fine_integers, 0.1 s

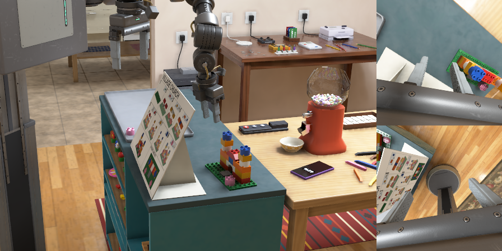R 456 -38 442, 0 0 -100, 0 -100 0, 110. L 468 401 151, 7 17 -98, 93 -37 0, 44. Base. Camera 1295 -1184 803, -47 81 -36, 86 51 2
45594,-3843,44247,-31412,0,15,11000,46809,40113,15123,-25047,-16991,-2368,4437,0,0,0

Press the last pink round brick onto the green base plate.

45573,-3834,44281,-31418,1,-1,11000,42135,44802,14501,-25494,-16496,-2309,4437,2,4,-2
